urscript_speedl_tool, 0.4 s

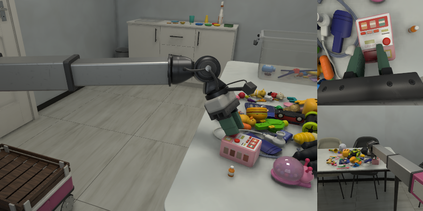R 220 348 604, 46 82 -34, -60 0 -80, 26. Camera 423, 1 42 91, 100 -2 0

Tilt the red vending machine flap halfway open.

speedl(in_tool([0.002, 0.001, 0.001, 0.00, -0.06, 0.00]), a=5)
rq_move(255)
